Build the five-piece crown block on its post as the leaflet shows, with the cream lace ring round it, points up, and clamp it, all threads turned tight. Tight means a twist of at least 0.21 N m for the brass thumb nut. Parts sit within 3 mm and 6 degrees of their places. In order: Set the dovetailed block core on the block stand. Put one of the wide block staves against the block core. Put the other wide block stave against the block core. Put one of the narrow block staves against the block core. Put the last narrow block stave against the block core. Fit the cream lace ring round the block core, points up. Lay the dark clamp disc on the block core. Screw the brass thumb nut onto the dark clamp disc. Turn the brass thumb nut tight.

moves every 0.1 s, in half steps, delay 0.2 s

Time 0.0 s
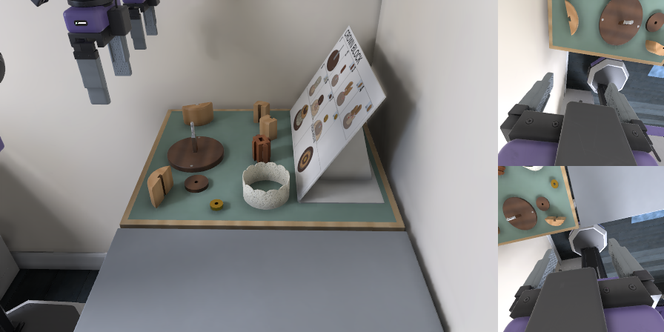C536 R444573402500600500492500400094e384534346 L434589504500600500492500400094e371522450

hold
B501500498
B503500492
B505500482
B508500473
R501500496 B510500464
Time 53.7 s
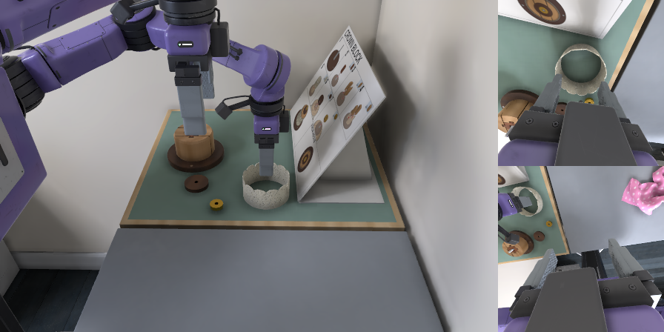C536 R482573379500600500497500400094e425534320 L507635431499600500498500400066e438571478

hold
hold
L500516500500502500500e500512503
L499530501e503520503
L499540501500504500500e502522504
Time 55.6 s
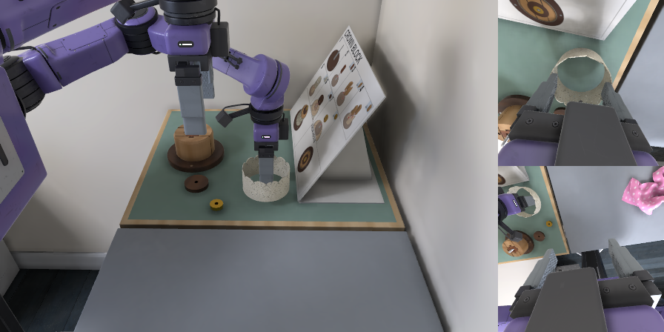C536 R482573379500600500497500400094e425534320 L507637432500600500496500400080e439573479

L459402536500474500500e459456533
L437430559501458501500e441466557
L415462580501444501500e421482579
L401482592501436501500
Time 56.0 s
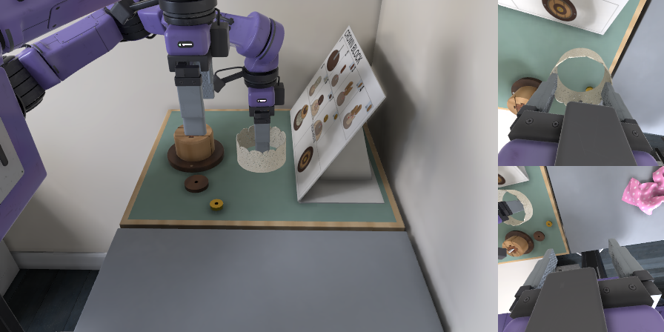C536 R482573379500600500497500400094e425534320 L504619435501600500504500400080e435566481

L395496596499432501500
L390500598499430501500
L390502598499428501500
L390502598500428503500
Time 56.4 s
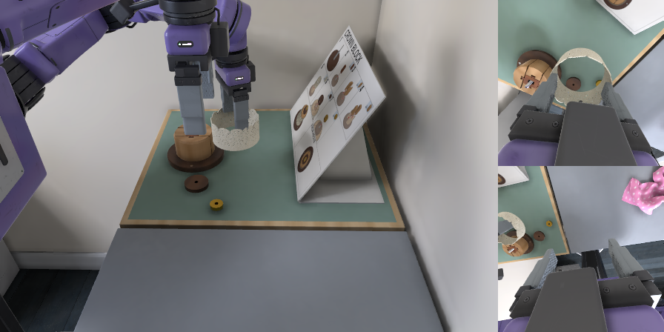C536 R482573379500600500497500400094e425534320 L489615449501600500538500408080e421564494

L394504593500430503500
L401510586500436503500
L421526566500450503500
L444540547500464503500
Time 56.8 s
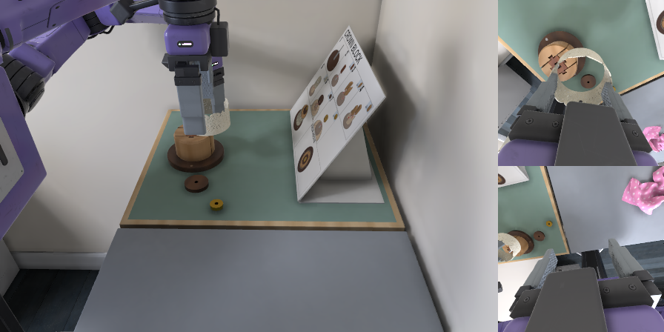C536 R482573379500600500497500400094e425534320 L471615465501600500571499429080e402571507

L469550526500478503500
L486552512
L495538503
hold
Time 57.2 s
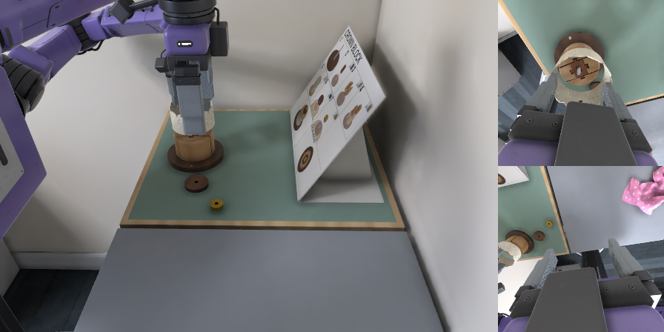C536 R482573379500600500497500400094e425534320 L463621472501600500583499444080e391583511

hold
hold
hold
L497504500
L497506500501500501500
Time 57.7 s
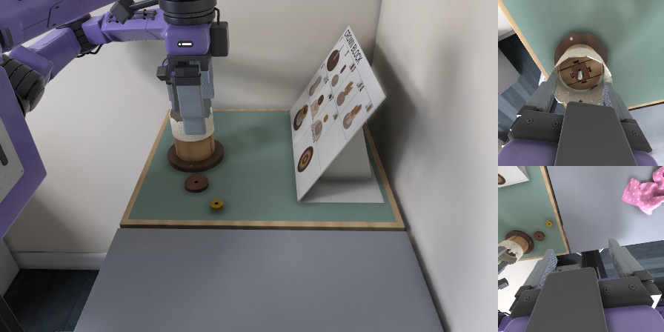C536 R482573379500600500497500400094e425534320 L462624472500600500584500445080e389585511

L497512500
L499514501
L500522500
L500530500
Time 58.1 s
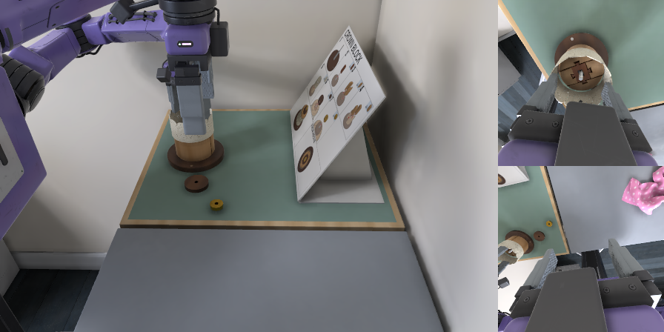C536 R482573379500600500497500400094e425534320 L462626472500600500584501445080e389585511

L500542500
L500550500
L500548500
L500540500
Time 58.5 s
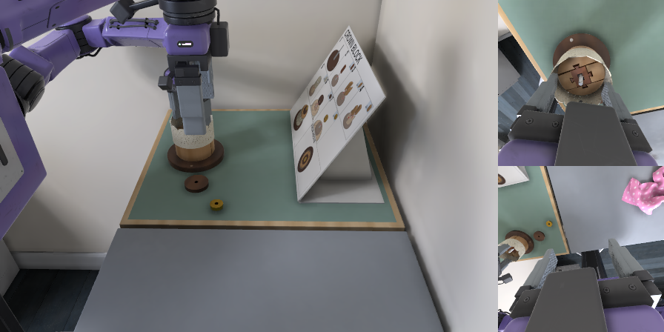C536 R482573379500600500497500400094e425534320 L462631473499600501584501445080e389586512

L500524500
hold
hold
L499502499
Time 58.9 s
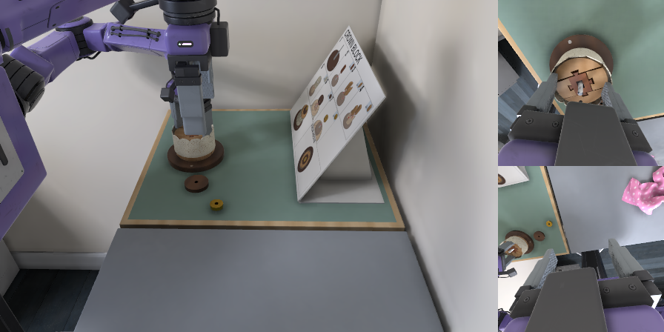C536 R482573379500600500497500400094e425534320 L462637473499600501584501445080e388587512

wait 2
L500502500500502500492
hold
L499502501
hold
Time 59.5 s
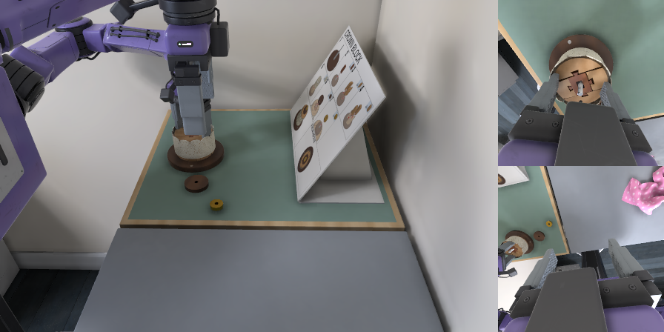C536 R482573379500600500497500400094e425534320 L462637472500600500584500445072e388588512

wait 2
L500484500
L500466497
L502446489
L503440473
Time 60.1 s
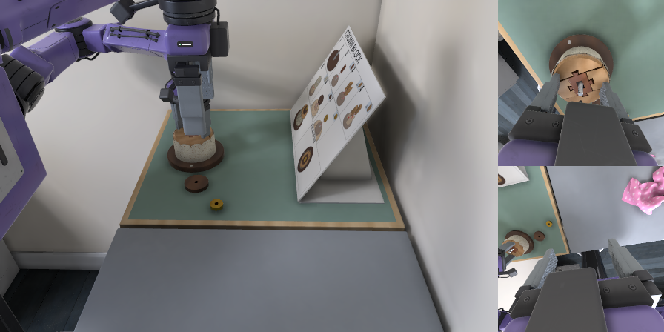C536 R482573379500600500497500400094e425534320 L462637473500600500583500445072e388588512

L505454443
L510472415500498500500e554444484
L514488389
L516498377
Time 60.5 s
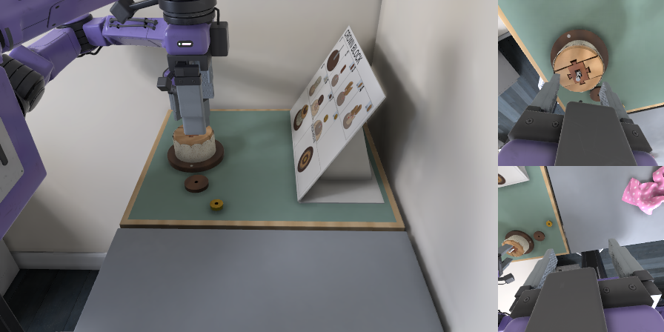C536 R482573379500600500497500400094e425534320 L462629469500600501583500445072e391584511

L514510380
L511524395
L507546426497500500500
L506568454
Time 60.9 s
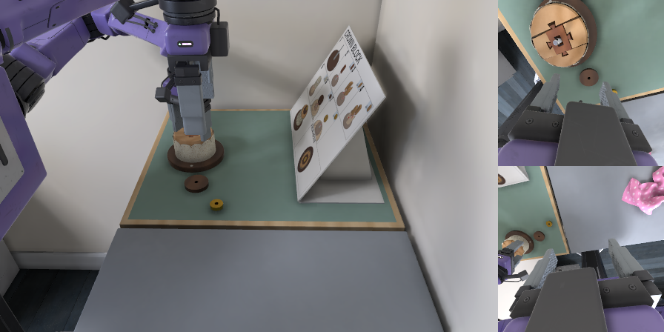C536 R482573379500600500497500400094e425534320 L465627451500600501584501446072e403572507

L503584479
L501590493e518528498
L500580497
L499564499
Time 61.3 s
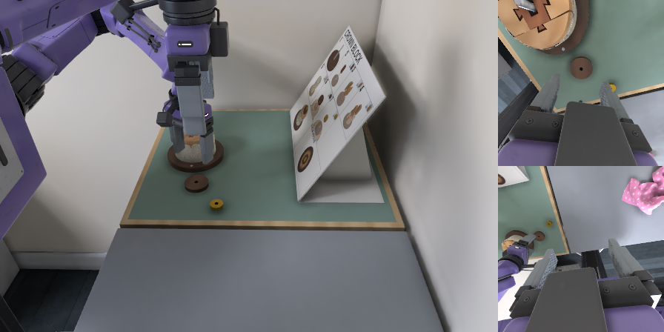C536 R482573379500600500497500400094e425534320 L466636441499600501584501446072e411569502

L500540500
hold
hold
hold
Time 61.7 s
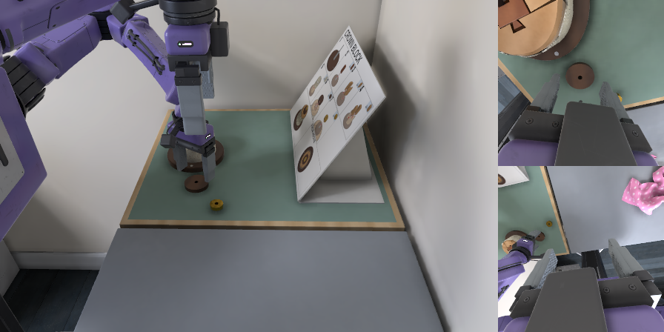C536 R482573379500600500497500400094e425534320 L466648441499600500584501446072e413572502

hold
L497516500
L497530500
L496540502
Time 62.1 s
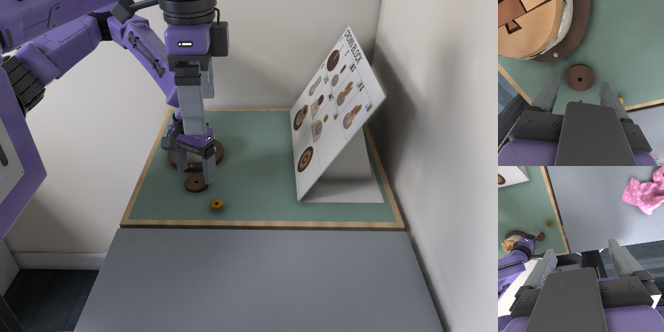C536 R482573379500600500497500400094e425534320 L466649441500600500584500446072e413573502

L497538500
L497528500
hold
hold
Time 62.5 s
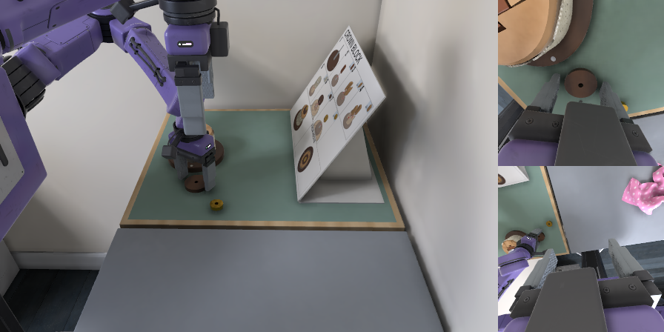C536 R482573379500600500497500400094e425534320 L466654441499600500584500446072e414574502

L500500500
hold
L500500500501498499474
hold
hold
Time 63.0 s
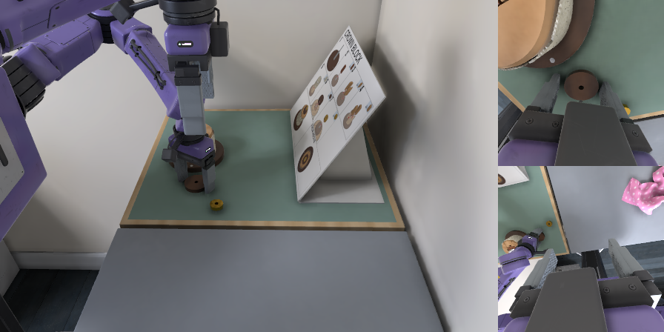C536 R482573379500600500497500400094e425534320 L465656441500600500584500446072e414574502

L501498499500500500500
hold
hold
L500500500
hold
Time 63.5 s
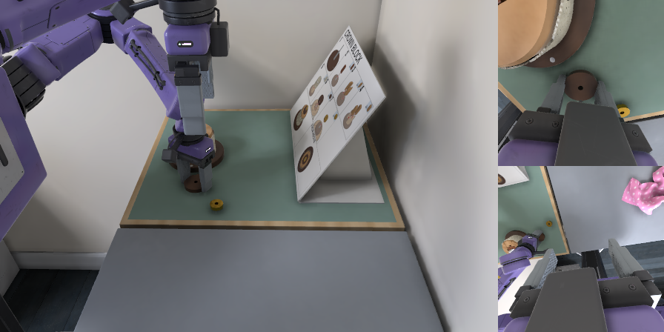C536 R482573379500600500497500400094e425534320 L465656441500600500584500446053e414574502

hold
L500482500
L500460500
L500426500e482490508
L499400501
L498384509
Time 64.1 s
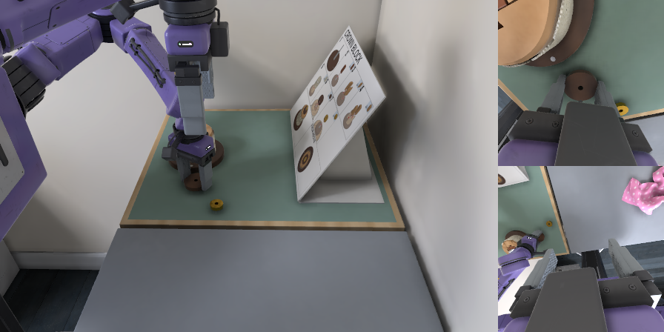C536 R482573379500600500497500400094e425534320 L466653441500600500584500446053e414574502

L497382519
L495400544
L491426573
L487456604
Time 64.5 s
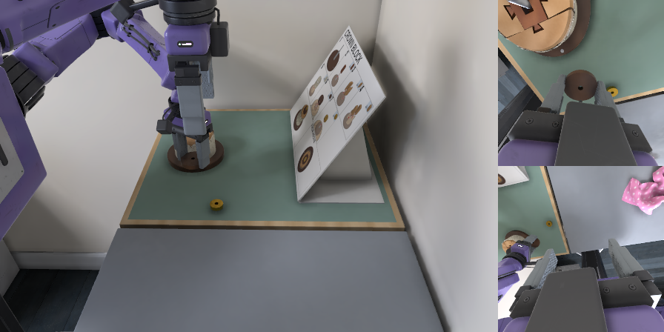C536 R482573379500600500497500400094e425534320 L465637442501600500584500446053e409571504

L485480621
L485494624
L486502611
L490510583501500501500
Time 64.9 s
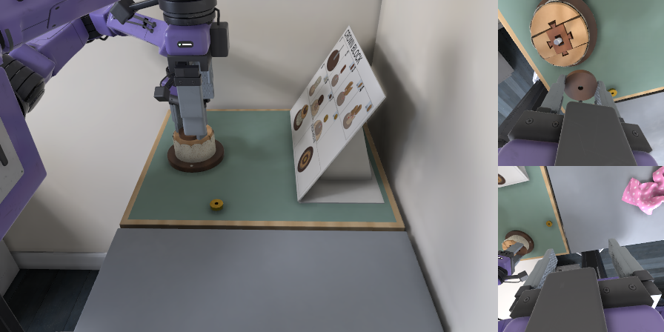C536 R482573379500600500497500400094e425534320 L464627456501600500584499446053e398576509

L493520553
L496518529
L499512513
hold
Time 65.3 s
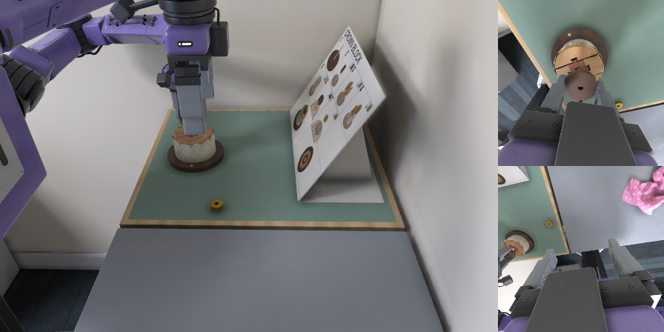C536 R482573379500600500497500400094e425534320 L462628471500600499584500446053e389585511

hold
hold
L500502500
L500504500
L500508500
